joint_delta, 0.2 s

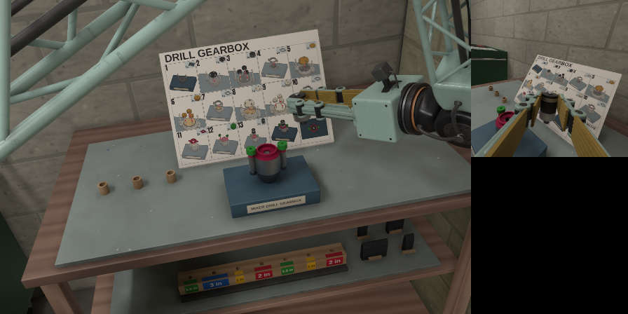R joints 67 62 92 73 84 -156, 623 -587 214, 79 57 -23, 58 -81 2, 37. Torso joints 164. Camera -162 -364 637, 82 -6 -56, -15 -98 -11

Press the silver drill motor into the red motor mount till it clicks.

R487561420406664502490
